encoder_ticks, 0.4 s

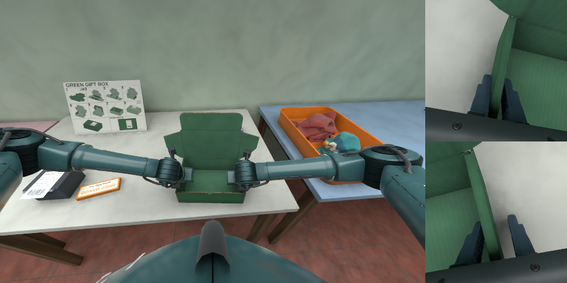R joints 73 32 -104 111 -141 81 -87, 452 -118 25, 46 -12 -88, -7 -99 10, 34. L joints 83 36 -114 114 -140 66 -84, 459 123 36, 49 -1 -87, -1 -100 1, 16. Torso joints 386. Base. Head 0 41. Camera 112 0 542, 75 0 -66, 0 -100 0
2874,2413,867,3312,442,2964,1058,34,2991,2455,747,3349,458,2802,1089,16,386,0,0,2048,2049,2517

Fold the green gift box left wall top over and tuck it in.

2866,2407,859,3304,424,2963,1068,34,2989,2461,745,3345,465,2793,1081,7,385,0,0,2048,2048,2517
